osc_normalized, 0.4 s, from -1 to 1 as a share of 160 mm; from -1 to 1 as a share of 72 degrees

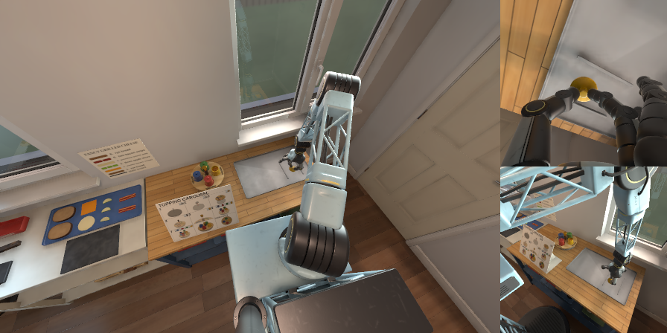R 634 -295 99, 0 -1 -100, 86 51 0, 13, tips 0 -19 176, 30 99 174, 0 17 178, -30 108 170. Base. Camera 9 186 1167, 54 -13 -83, -24 -97 0

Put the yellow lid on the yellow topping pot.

[0.121, 0.555, 0.080, -0.002, -0.001, -0.047, 1.00, 0.000, 0.000, 0.000, 0.000, -0.008, 0.004, 0.000, 0.000, 0.000, 0.000, 0.000, 0.000, 0.000, 0.000, 0.000]
